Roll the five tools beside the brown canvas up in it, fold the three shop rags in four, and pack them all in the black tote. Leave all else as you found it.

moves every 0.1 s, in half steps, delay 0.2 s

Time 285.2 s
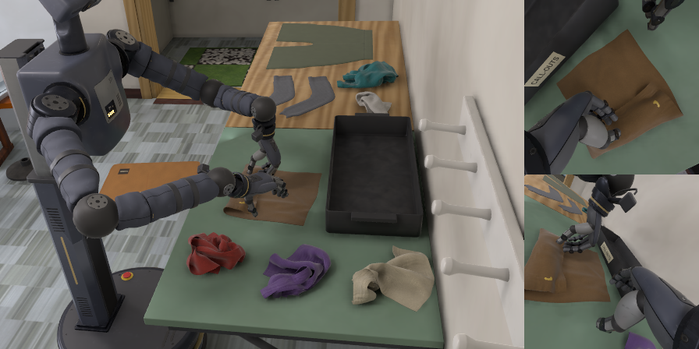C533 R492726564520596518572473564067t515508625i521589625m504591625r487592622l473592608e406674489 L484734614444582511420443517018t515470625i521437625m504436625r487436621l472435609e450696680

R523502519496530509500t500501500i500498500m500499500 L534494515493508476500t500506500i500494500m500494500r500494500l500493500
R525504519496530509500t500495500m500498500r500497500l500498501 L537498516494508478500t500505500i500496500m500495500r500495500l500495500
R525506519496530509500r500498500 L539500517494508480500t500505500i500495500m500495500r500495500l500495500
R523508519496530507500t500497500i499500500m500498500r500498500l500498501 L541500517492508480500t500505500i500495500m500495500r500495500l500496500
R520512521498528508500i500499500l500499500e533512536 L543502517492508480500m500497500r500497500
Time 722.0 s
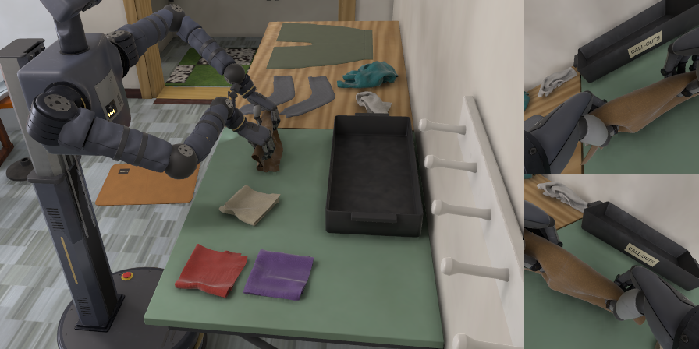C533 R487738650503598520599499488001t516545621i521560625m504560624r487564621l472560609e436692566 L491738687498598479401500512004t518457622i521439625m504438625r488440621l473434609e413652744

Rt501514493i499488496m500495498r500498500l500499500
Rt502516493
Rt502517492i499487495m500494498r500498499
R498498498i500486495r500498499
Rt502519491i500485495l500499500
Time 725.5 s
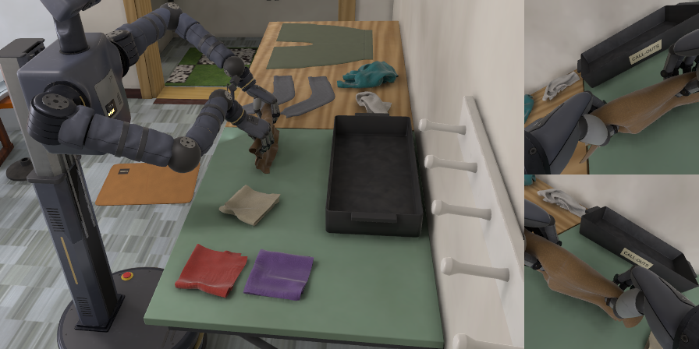C533 R488730649503598520599499488000t518547621i525560625m504557624r488551620l472556609e440685563 L492730685499598480401501512002t517456622i519439625m503440625r488441620l472434609e411651745

R503464484i495478491e516460483 L505464485r500503499l500501500
R502468482e514466484 L504466482
R502468480t503527484e508478481 L504466480
R505466477e506482481 L506464479l500501500
R506466473i501476490e509472477 L507464475
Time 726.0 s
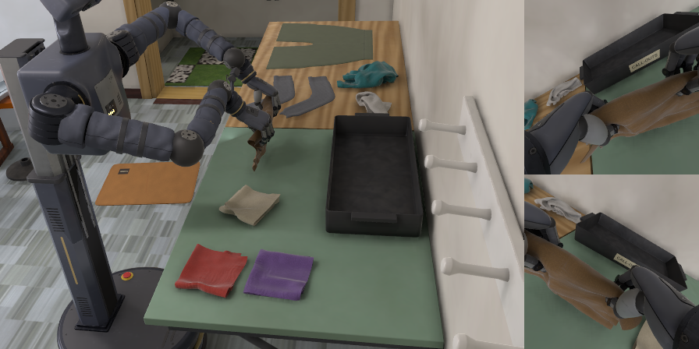C533 R488721646504598520599498488000t516548621i520561626m503556624r488550620l472555609e443678559 L493721682498598480401501512002t518456622i522439625m504441625r488441621l473435609e411650745

R506468473e511462476 L508466473
R508472471500502500500e508468473 L508470471l500502500
R509474469e504478472 L508472471498500498500
R509478469 L508474471m501510496e518500492
R508482471 L510478471500500500500
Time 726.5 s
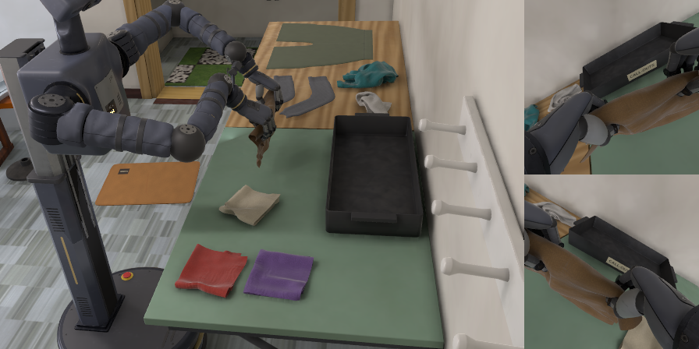C533 R490713639504598520599498487000t515548621i519561626m503556624r489550620l472555609e445670553 L495713675499598480401501512002t518457622i522439625m504441625r488441621l472435609e415647743

R510484471 L510484471l501502500
R510486471 L512484472500502500500t502470483
R511488470500502500500 L512486470
R512488470 L512486470
R515490468 L515488468
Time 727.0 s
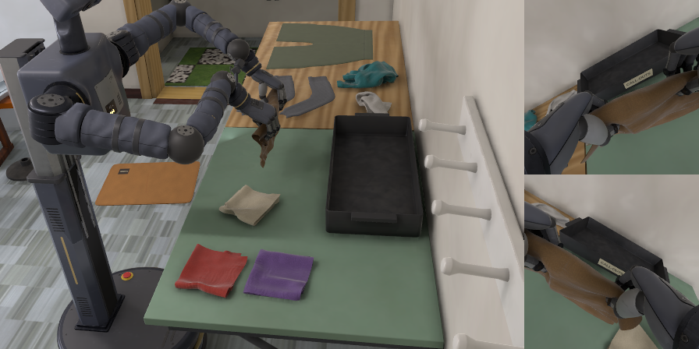C533 R493709631504598520599498487000t515548621i519561626m503556624r489550620l472555609e445668546 L498709667499598480401501513002t518457622i522439625m504441625r488442621l472436609e422646740

R515490468 L517488469i498521491
R515492466500502500500 L517488467
R515492466 L519488467
R515492468 L519490469
R514494472e498488481 L516492473
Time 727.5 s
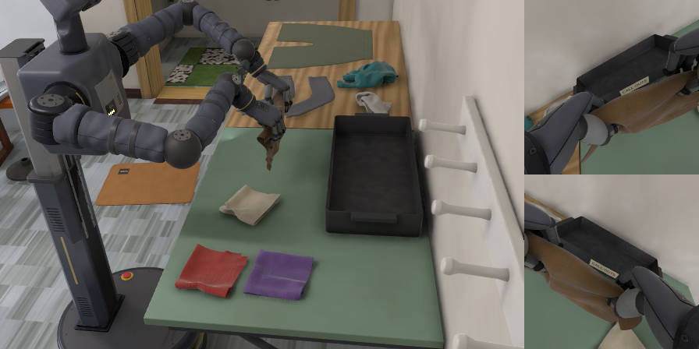C533 R498707622504598520599499485000t515548621i519561626m503556624r489550620l472555609e444667538 L503707658498598480401501514002t518457622i521439625m504441625r488442621l472436609e432644733

R513496476 L513494478500500498500
R508496483 L510494484m501510495e515490485
R502498490 L504496491
hold
hold
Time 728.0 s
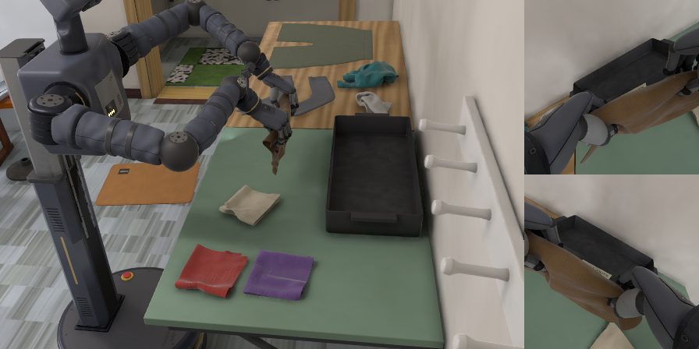C533 R502706616504598520599499485000t515548621i519561626m503556624r489550620l472555609e443666535 L507706652499598480401502514002t518457622i521439625m504441625r488442621l472436609e436643729

R498498500
hold
hold
L498494500
hold
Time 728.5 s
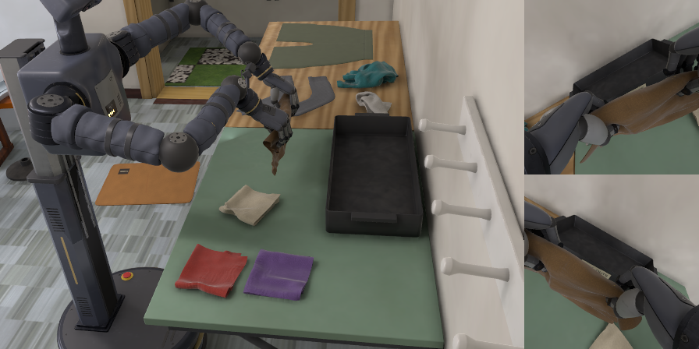C533 R502706616504598520599499485000t515548621i519561626m503556624r489550620l472555609e443666534 L507706652499598480401502514002t518457622i521439625m505441625r488442621l472436609e437642729

hold
hold
L498494500
hold
hold
